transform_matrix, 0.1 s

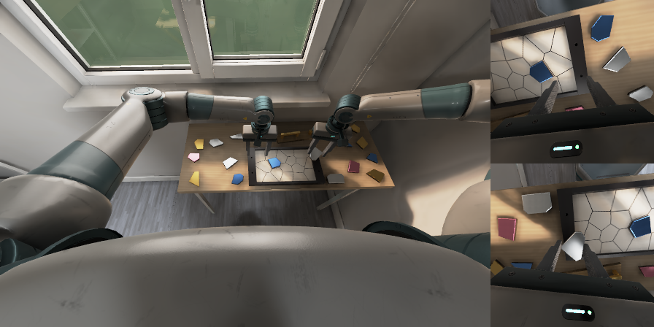R 507 -340 64, 1 -1 -100, 23 97 0, 54. L 517 -70 54, 0 0 -100, 4 100 0, 72. Base. Camera 120 -5 700, 47 -1 -88, -2 -100 0
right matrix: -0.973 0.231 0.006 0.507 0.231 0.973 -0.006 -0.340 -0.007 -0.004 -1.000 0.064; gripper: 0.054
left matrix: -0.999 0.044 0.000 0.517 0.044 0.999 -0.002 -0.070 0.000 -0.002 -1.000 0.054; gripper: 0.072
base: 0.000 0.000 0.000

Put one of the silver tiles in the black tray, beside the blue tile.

right matrix: -0.981 -0.195 0.006 0.494 -0.195 0.981 -0.002 -0.254 -0.006 -0.004 -1.000 0.064; gripper: 0.044
left matrix: -0.956 -0.292 -0.001 0.548 -0.292 0.956 -0.001 0.004 0.001 -0.001 -1.000 0.054
